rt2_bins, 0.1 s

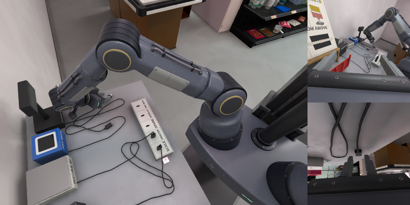R 264 -605 33, -70 -13 -70, 18 -98 0, 28. L 431 100 282, 13 -98 -16, -97 -15 17, 110. Base. Camera 451 -147 649, -44 -37 -82, -70 71 5

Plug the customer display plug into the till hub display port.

0 126 128 124 128 128 128 191 128 128 128 128 128 128 0 128 128 128
